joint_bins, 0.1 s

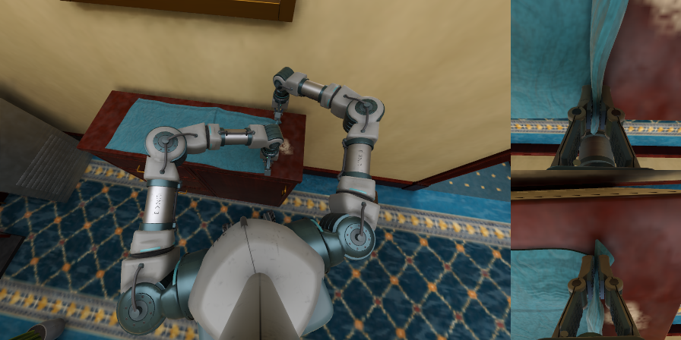R joints 104 37 -112 72 -78 77 -123, 610 -285 878, 0 -1 -100, -42 -91 1, 4. L joints 106 -10 -108 87 103 -71 68, 385 -162 866, 0 -1 -100, -43 -90 1, 6. Torso joints 299. Base. Head -16 68. Camera 94 -20 1577, 36 -10 -93, -28 -96 0

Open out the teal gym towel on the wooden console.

127 128 128 124 128 128 125 11 127 127 128 125 128 128 126 11 128 128 128 128 128 128
